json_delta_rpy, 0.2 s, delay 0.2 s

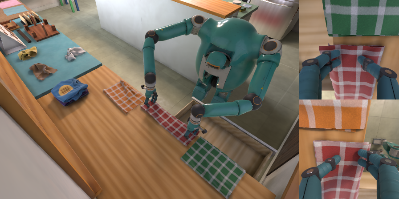R 500 -238 798, -1 1 -100, -100 -5 1, 37, tips 0 -27 146, 12 27 147, -12 27 147. L 532 116 799, -1 0 -100, 99 -13 -1, 37, tips 0 28 146, 12 -28 147, -12 -26 146. Base. Camera 1127 309 1761, -50 -44 -74, -66 75 0

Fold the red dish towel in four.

{"right": {"position": {"x": -0.8, "y": -2.6, "z": 0.1}, "rotation": {"roll": -0.1, "pitch": 0.1, "yaw": -0.2}, "grip": 0.30}, "left": {"position": {"x": 0.1, "y": -3.1, "z": 0.0}}, "base": {"forward": -0.4, "left": 0.4, "turn_left": 0.2}}
